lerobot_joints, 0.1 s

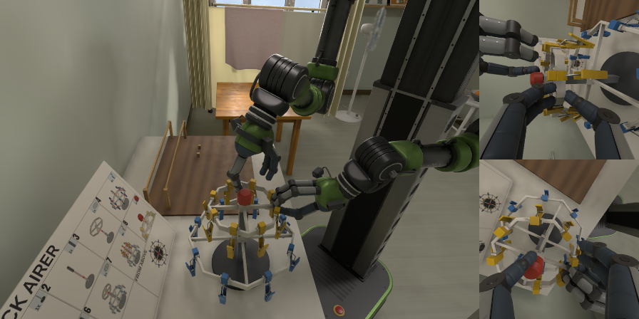R joints -21 10 111 -14 -86 -161, 530 -75 263, -6 0 -100, -100 3 6, 64, tips 0 -43 146, 12 38 146, -12 38 146. L joints -23 -14 112 8 -63 -15, 508 -8 220, 78 -57 -25, -20 15 -97, 9, tips 0 15 145, 12 -11 146, -12 -11 145. Torso joints 770. Base. Camera 868 263 662, -53 -61 -58, -77 64 3
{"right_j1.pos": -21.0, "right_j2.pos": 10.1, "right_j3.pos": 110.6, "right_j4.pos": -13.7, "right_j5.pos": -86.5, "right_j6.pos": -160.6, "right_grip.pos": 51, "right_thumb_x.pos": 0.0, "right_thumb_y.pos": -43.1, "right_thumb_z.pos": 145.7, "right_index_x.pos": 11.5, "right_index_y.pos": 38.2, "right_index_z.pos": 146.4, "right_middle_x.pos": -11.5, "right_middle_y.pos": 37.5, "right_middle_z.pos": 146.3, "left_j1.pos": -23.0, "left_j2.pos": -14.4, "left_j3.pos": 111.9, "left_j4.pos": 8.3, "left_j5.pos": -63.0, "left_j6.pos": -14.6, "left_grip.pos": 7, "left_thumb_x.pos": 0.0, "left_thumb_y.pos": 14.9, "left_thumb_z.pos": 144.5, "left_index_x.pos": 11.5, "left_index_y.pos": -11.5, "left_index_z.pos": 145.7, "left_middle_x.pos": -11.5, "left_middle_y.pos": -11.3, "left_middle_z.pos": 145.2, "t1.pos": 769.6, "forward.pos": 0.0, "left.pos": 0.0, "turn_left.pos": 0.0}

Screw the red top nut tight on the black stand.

{"right_j1.pos": -23.8, "right_j2.pos": 10.0, "right_j3.pos": 110.6, "right_j4.pos": -14.8, "right_j5.pos": -87.1, "right_j6.pos": -158.6, "right_grip.pos": 44, "right_thumb_x.pos": 0.0, "right_thumb_y.pos": -33.9, "right_thumb_z.pos": 144.6, "right_index_x.pos": 11.5, "right_index_y.pos": 38.9, "right_index_z.pos": 147.0, "right_middle_x.pos": -11.5, "right_middle_y.pos": 37.2, "right_middle_z.pos": 146.5, "left_j1.pos": -22.8, "left_j2.pos": -14.2, "left_j3.pos": 111.8, "left_j4.pos": 8.4, "left_j5.pos": -63.3, "left_j6.pos": -14.9, "left_grip.pos": 0, "left_thumb_x.pos": 0.0, "left_thumb_y.pos": -5.0, "left_thumb_z.pos": 135.5, "left_index_x.pos": 11.5, "left_index_y.pos": 5.9, "left_index_z.pos": 137.7, "left_middle_x.pos": -11.5, "left_middle_y.pos": 3.7, "left_middle_z.pos": 139.2, "t1.pos": 769.5, "forward.pos": 0.1, "left.pos": 0.1, "turn_left.pos": 0.0}
